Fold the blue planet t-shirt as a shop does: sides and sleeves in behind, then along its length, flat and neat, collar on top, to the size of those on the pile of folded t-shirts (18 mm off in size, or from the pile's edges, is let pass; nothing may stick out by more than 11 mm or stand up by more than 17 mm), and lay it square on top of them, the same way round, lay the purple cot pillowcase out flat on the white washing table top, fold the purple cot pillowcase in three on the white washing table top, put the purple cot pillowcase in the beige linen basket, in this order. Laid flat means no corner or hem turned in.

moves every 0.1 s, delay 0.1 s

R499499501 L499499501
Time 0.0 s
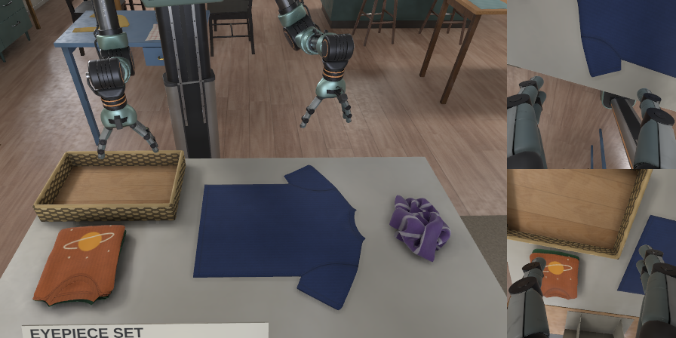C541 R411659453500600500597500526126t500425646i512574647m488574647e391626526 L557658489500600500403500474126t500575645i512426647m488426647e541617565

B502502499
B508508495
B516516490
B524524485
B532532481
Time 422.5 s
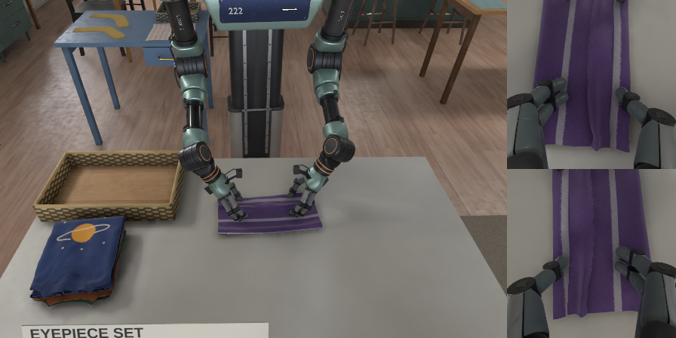C541 R490711446553585497509491401067t500457646i512541647m488541647e452624518 L532711450448585488491508599068t500543646i512458647m488458647e557624527

R499502501 L500502500
R500502501 L500502500
R500503501
L500502501
hold
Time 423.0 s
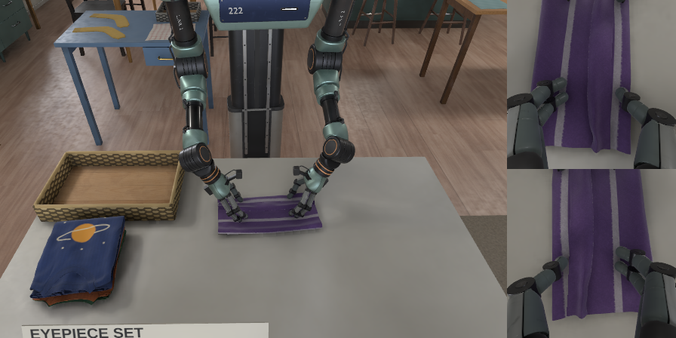C541 R489712446553585497509491401067t500457645i512541647m488541647e452624517 L532712450448585488491508599068t500543646i512458647m488459647e557624526

hold
R500503499t500491500i500509500m500509500 L500502499t500507499i500495500m500493499
R500503498500500500500t500487500i500510500m500513499 L500502498t500508499m500492499
R500503497t500486500m500514499 L501502497t500508499m500491499
R500503498t500487499m500510499 L501502498t500507500m500495500
R500503500t500489499m500501500 Lm500500501
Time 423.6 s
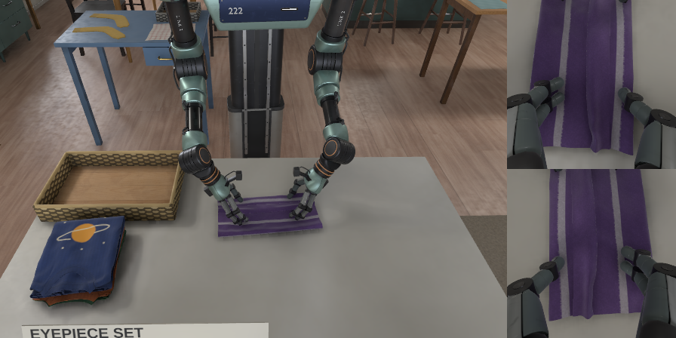C541 R490712445553585498508492401083t500451646i512550647m488552646e452625516 L532712449448585489491508599077t500547645i512454647m488452646e557625525

R500503501500500501500t500491499m500497500 L500502501500501499500i500499500
L500502502
R500502501 Lm500502500
Rt500497500m500497501
Rt500498500 Lt500501501
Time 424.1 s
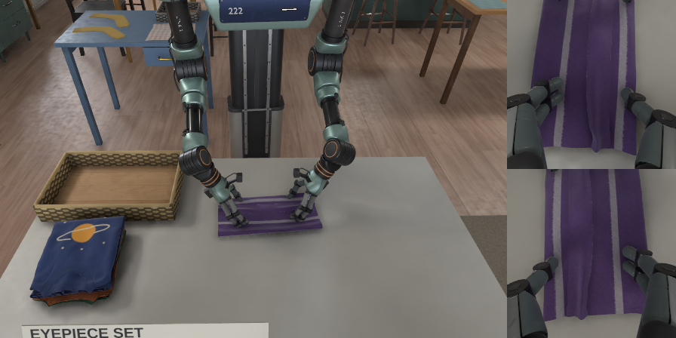C541 R490712444552585498508493401092t500444645i512551647m488553646e452625514 L532712448448585489492507599081t500550645i512453647m488451647e557625524

Rt500499500
Rt500501501m500497501
Rt500504501i500498500 Lt500501500
Rt500509501i500495500m500494500 Lm500502500
Rt500513500i500492500m500492500 L500502502t500501500
R500500501500500500500t500515500i500492500m500490500 L500500502500500500500t500501500
R500498501t500514500i500492500m500490500 L501497502t500501500
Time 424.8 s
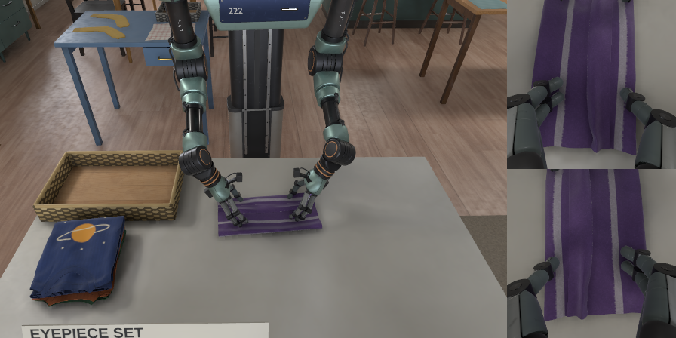C541 R490712444552585499508493401085t500447645i512547647m488550647e452625515 L532712448448585490492507599080t500550645i512453647m488453647e557625524

R500495501501500500500t500510500i500493500m500491500 L500495502501500500500t500500501m500501500
R500493502502500500500t500504500 L500493501502500500500t500499500
R500493501502500500500t500492500i500507500m500505500 L499492501502500500500m500499500
R500493501503500500500i500509500m500507500 L500492501502500500500
R500494501503500500500 L500494502503500501500t500499500
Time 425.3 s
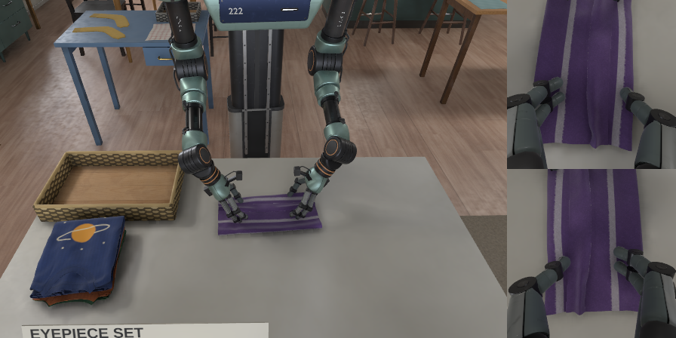C541 R490710444552585500508495400063t500460645i512539647m488541647e452625515 L532710449448585492492505600079t500549646i512453647m488453647e557625525

L500497501
R500499501 L500499500501500500500
Rt500499500
hold
hold
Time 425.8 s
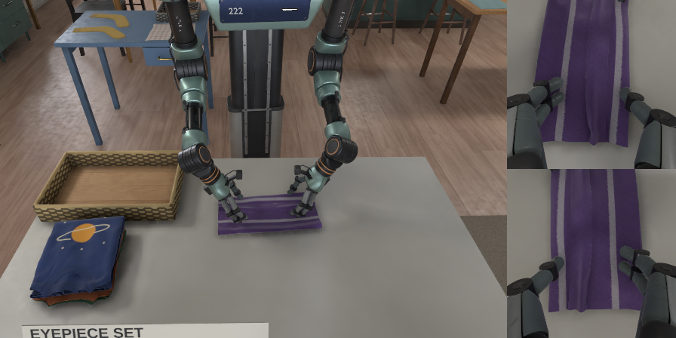C541 R490708444552585503508498400079t500452645i512547647m488547647e452625515 L532708449448585494492502600079t500549646i512453647m488453647e557625525

R500499504502500500500 L500499502502500500500
R499498507504500500500 L500498502504500500500
R499497508505500501500 L500498503505500501500
R499498509505500501500 L499498503505500501500
R499498509506500501500 L500498504506500500500
R499498509507500500500 L500498504507500500500
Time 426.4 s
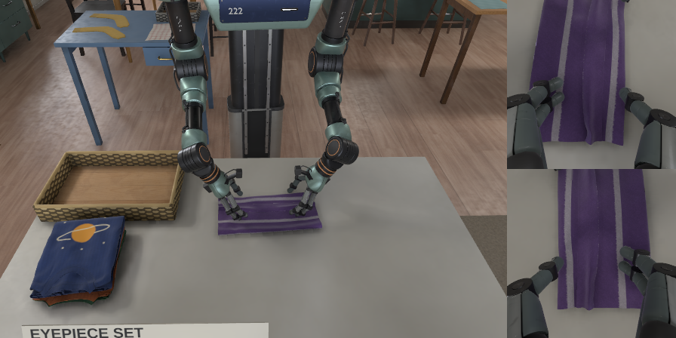C541 R489708447552585508508504400079t500451645i512547647m488547647e452625515 L532708450447585500492495600079t500549646i512453647m488453647e557625523

R499499508506500500500 L499499505506500501500
R499500507505499500500 L499500506505500501500
R500501507505499501500 L499501506504500500500
R500501506504500501500 L500501506504500500500
R500501507504500500500 L499501506504500500500
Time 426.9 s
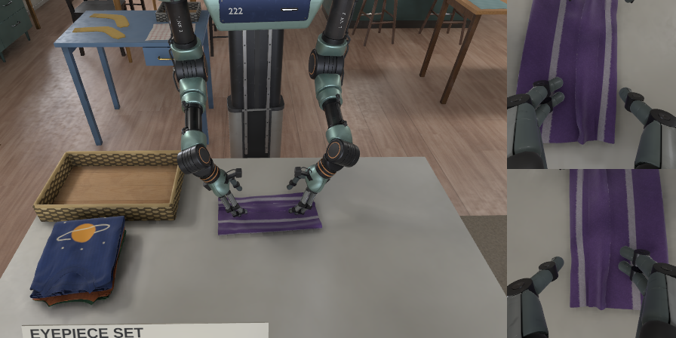C541 R489708451551584517509515401079t500451645i512547647m488547647e452625513 L531708453447584508491485599079t500549646i512453647m488453647e557626521

R499500507503500500500 L500500507503500501500
R499499507502500500500 L499499508502500501500
R499499508502500500500 L500499509502500500500
R499499509 L499499509
R499499509501500500500 L499500509501500500500
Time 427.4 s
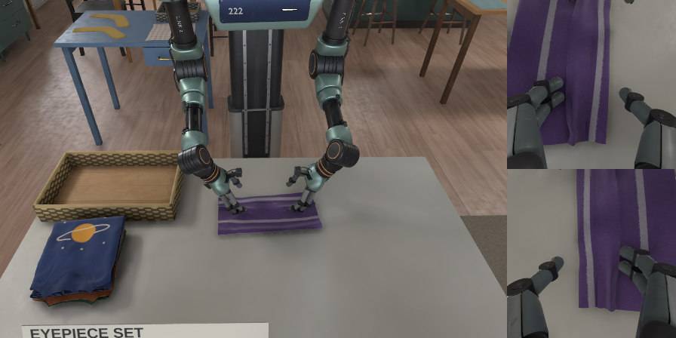C541 R489708455551584521508520402079t500451645i512547647m488547647e452625514 L531708456446584512492480598079t500549646i512453647m488453647e557626521

R499499508 L499500508
R500500508 L499499507
R500500507 L499499507
R500499507 L499499507
R499499506 L500500507
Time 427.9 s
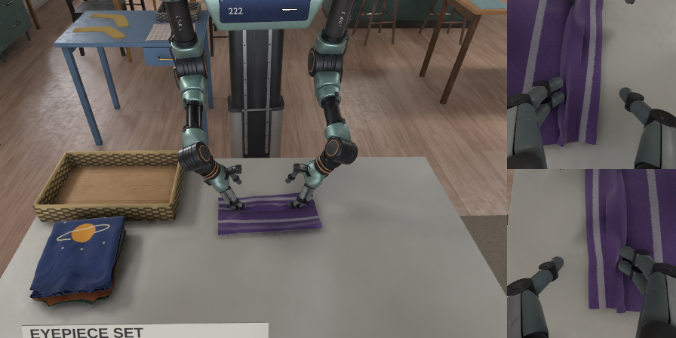C541 R488708459551583522508521403079t500451645i512547647m488547647e452625517 L531708460446583513492479597079t500549646i512453647m488453647e557625524

R499500506 L500500505
L500499503
hold
R500499500
hold
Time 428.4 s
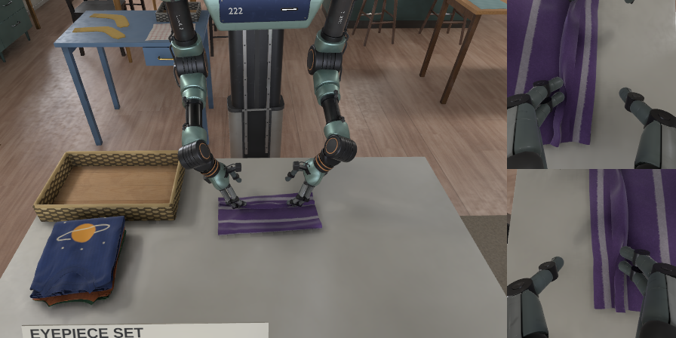C541 R488708460551583522508521403079t500451645i512547647m488547647e452624519 L531708462446583513492479597079t500549646i512453647m488453647e557625526

hold
hold
L500500501
hold
L500500501
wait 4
R500499502 L500499502
R500499504 L499499504
R500499505 L499499505
R500499505 L499499506
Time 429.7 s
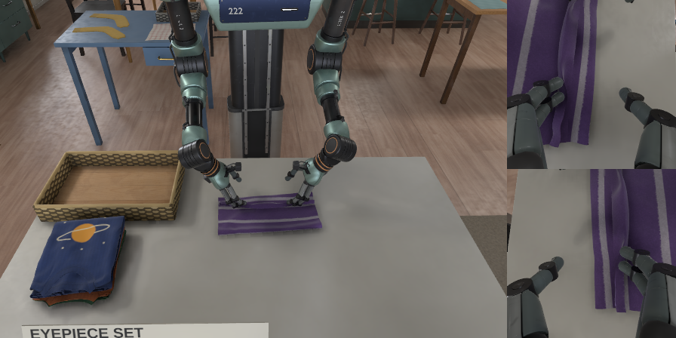C541 R488708461551583522508521403079t500451645i512547647m488547647e452624519 L530708463446583513492479597079t500549646i512453647m488453647e557624526

R499499506 L500499506
R499499507 L499500506
R499500507 L499500506
R500500506 L499499507
R500499506 L500499507
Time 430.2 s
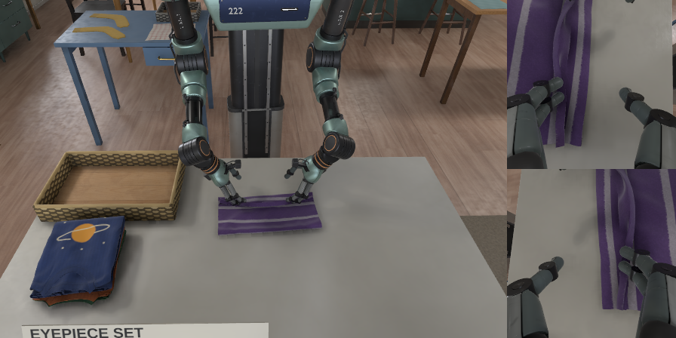C541 R488708464551583522508521403079t500451645i512547647m488547647e452623522 L530708466446583513492479597079t500549646i512453647m488452647e556624529

R500499506 L500499506
R499499505 L500499505
R500499504 L499499504
hold
R500499501
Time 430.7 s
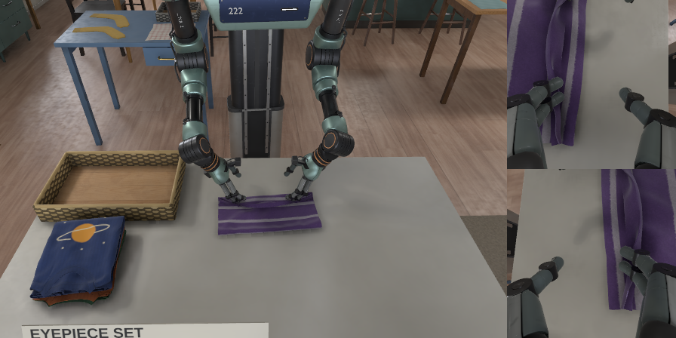C541 R488708466551583522508521403079t500451645i512547647m488547647e452623524 L530708468446583513492479597079t500549646i512453647m488453647e556623531

hold
hold
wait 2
R500498500 L500497501
R500495500499500500500 L500495501499500500500
R500493500 L500493500
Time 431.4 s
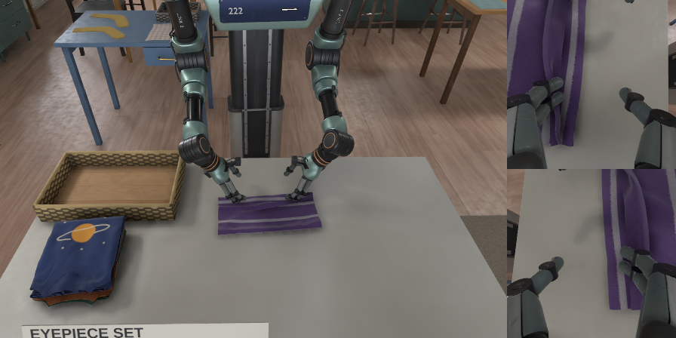C541 R488707466551583522508521403079t500451645i512547647m488547647e452622524 L530707468446583513492479597079t500549646i512453647m488453647e556623531

R500493501499500500500 L500493500499500500500
R500493501499500500500 L500492500499500500500
R500493500498500500500 L500492499498500500500
R500493499 L500493499498500500500
R500494498498500500500 L500494499498500500500
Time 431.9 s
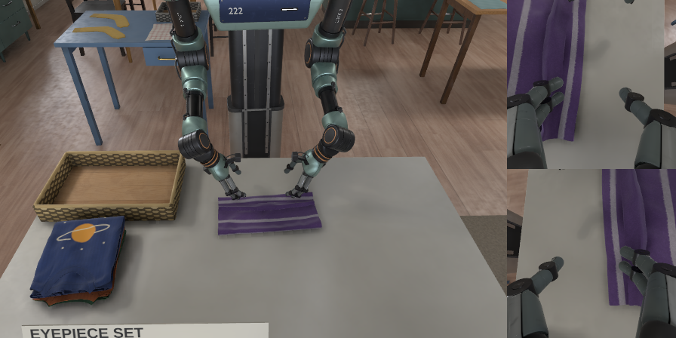C541 R488704466551584520508518402079t500451645i512547647m488547647e452622526 L530704468446584511492481598079t500549646i512453647m488453647e555622533

R500495498498500500500 L500496499
R500497498498500500500 L501497497498500500500
R501498496496500499500 L501498495495500499500
R501499492493501499500 L501499493493501499500
R501500488492501499500 L500500489492501499500
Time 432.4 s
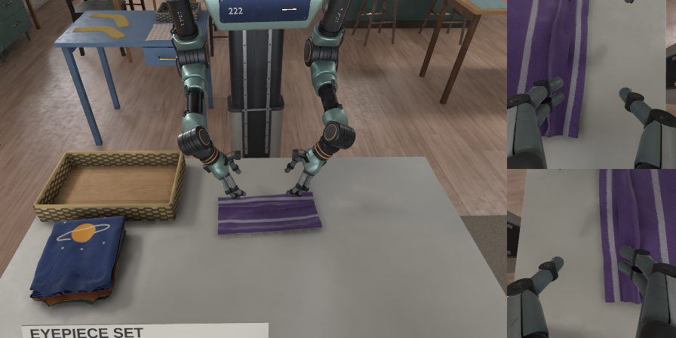C541 R488702465551584516508514401079t500451645i512547647m488547647e452621528 L530702466447584507492486599079t500549646i512453647m488453647e555622535

R501500484492501500500 L501501485492501499500
R501501480493501500500 L501501482493500500500
R502502479493501499500 L502502480493500500500
R502502479494500499500 L502502479494501499500
R502502479494500499500 L501502480494501499500
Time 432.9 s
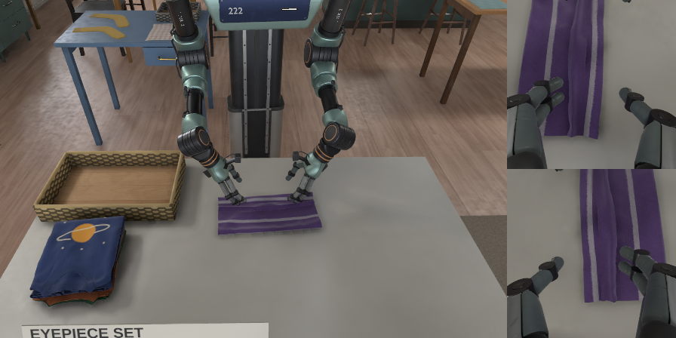C541 R488702457552585505507502400079t500451645i512547647m488547647e452622526 L531702460448585498493498600079t500549646i512453647m488453647e555622533

R501503481494501500500 L500502482495500500500
R501503484495501500500 L501503486496500500500
R501501491 L501502491497500500500
hold
hold
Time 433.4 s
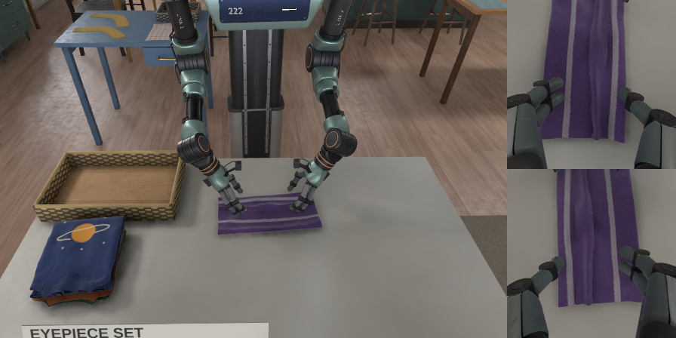C541 R489704447553585497506493400079t500451645i512547647m488547647e452623522 L531704450448585491494507600079t500549646i512453647m488453647e556624528

hold
hold
R500500500
R500500499 L500499500
R500499498 L500499499 B498500500
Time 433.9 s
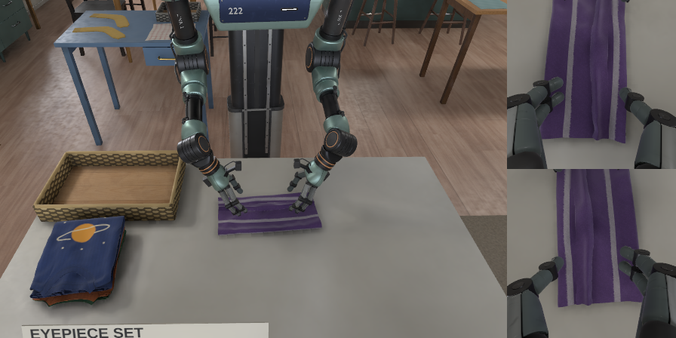C541 R489704447553585497506493400079t500451645i512547647m488547647e452623522 L531704450448585490493507600079t500549646i512453647m488453647e556624528

R500499497 L500499497 B497500500
R500499497 L500499496 B495500499
R501499496 L500499496 B494501499
R501499494 L501500494 B493501499
R501499493 L501500493 B492501499
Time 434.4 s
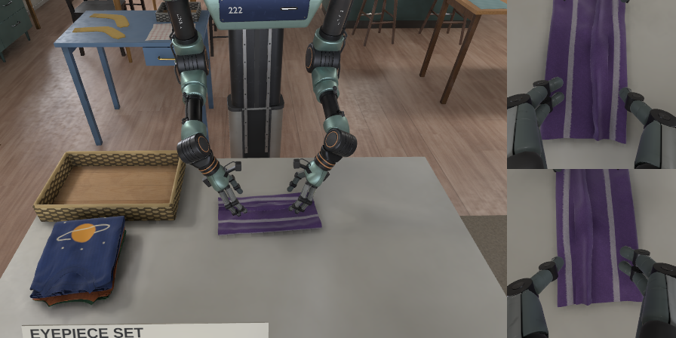C541 R489704447553585497506493400079t500451645i512547647m488547647e452624522 L531704450448585490494507600079t500549646i512453647m488453647e556624529

R501500491500499500500 L501499491 B491501499
R500500489 L500499490 B489501498
R500499489 L501499490 B488501498
R501499488 L501499489500499500500 B487501498
R501499488 L501499488 B487501499
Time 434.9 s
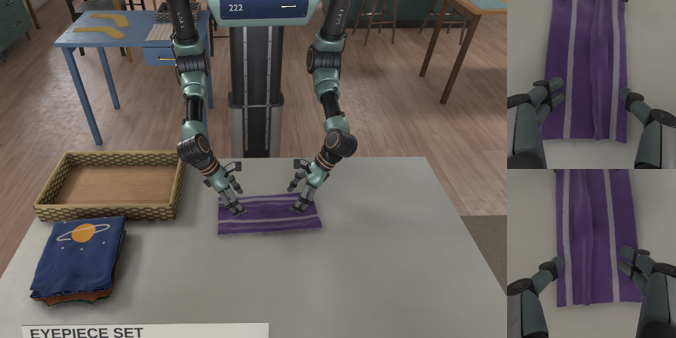C541 R489704447553585497506493400079t500451645i512547647m488547647e452625522 L531704450448585491494507600079t500549646i512453647m488453647e556625529

R501499487 L501499487 B486501498
R501499485 L501499486 B485501498
R501500485500499500500 L501499486 B484501498
R501499485 L501500486 B484501498
R501499484 L501499485 B483502498
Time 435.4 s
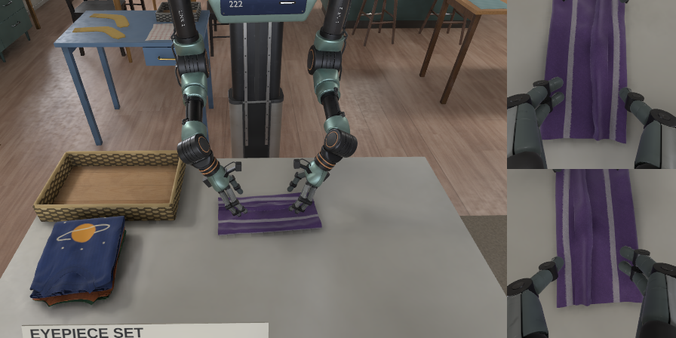C541 R489704447553585497506493400079t500451645i512547647m488547647e452626522 L531704450448585491494507600079t500549646i512453647m488453647e557626529

R501499484 L502499484499499500500 B483502497
R501499484 L502499484 B482501497
R501499483499499500500 L502499483 B482501497
R501499482 L501499483 B482501498
R501499483 L501499484500499499500 B482502498
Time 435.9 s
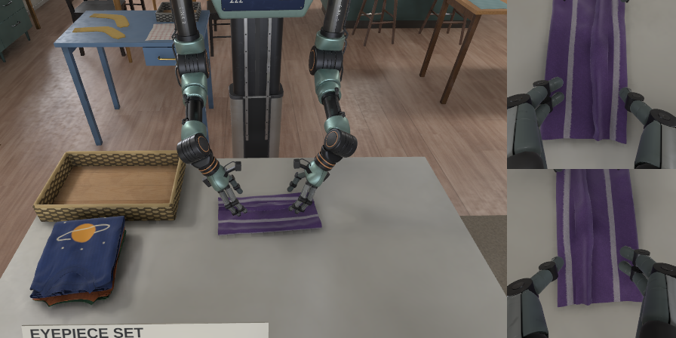C541 R489704447553585497507492401079t500451645i512547647m488547647e452627523 L531704449448585490494508600079t500549646i512453647m488453647e558627530

R502499483 L501499484 B482502498
R502499483 L501499484 B482502498
R502499483 L502499484 B483501498
R501499483500499500500 L502499484 B483501497
R500499484 L501499485500499500500 B483501497
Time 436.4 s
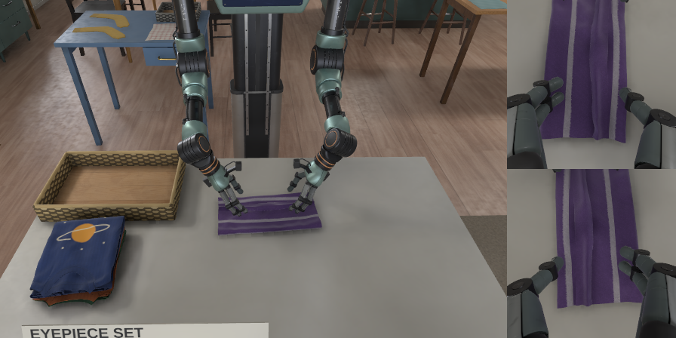C541 R489704447553585497506492400079t500451645i512547647m488547647e452626523 L531704450448585490494508600079t500549646i512453647m488453647e559627530

R500499484 L501499485 B483502498
R501499486 L501499486 B484501498
R502499486 L501499486 B485501498
R502499487 L501499488 B486501498
R501499486 L501499487 B487502498
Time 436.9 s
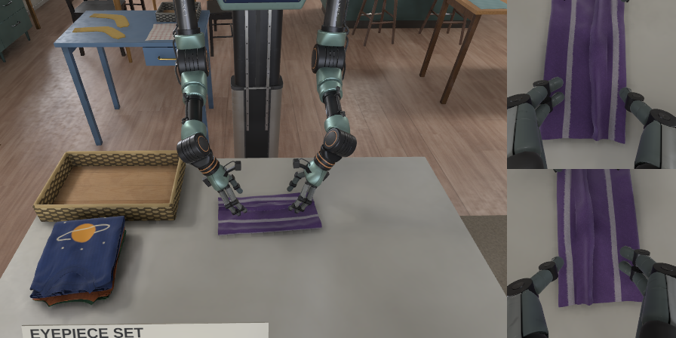C541 R489704447553585497506492400079t500451645i512547647m488547647e452625523 L531704450448585490494507600079t500549646i512453647m488453647e560625530

R501499488500499500500 L501499488 B488501498
R501499490 L501499490500499500500 B489501499
R500499491 L501499492 B489501499
R500499492 L500499493 B490501499
R500498493 L500499494 B492500499
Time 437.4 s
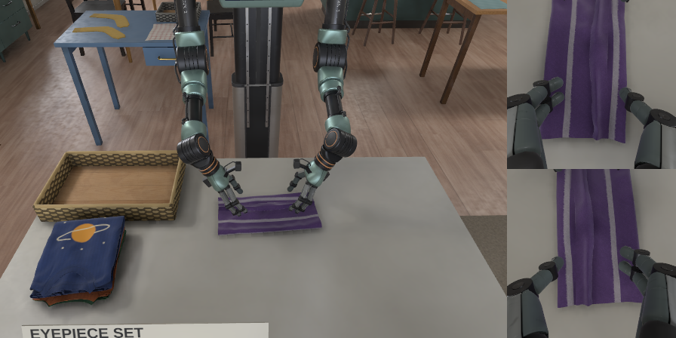C541 R489704447553585497506493400079t500451645i512547647m488547647e452623522 L531704450448585491494507600079t500549646i512453647m488453647e561624529

R501499495 L500499494 B494500499
R500499495 L500499495 B495500499
R500500496 L500499496 B495501499
R500499497 L501499499
B498500500
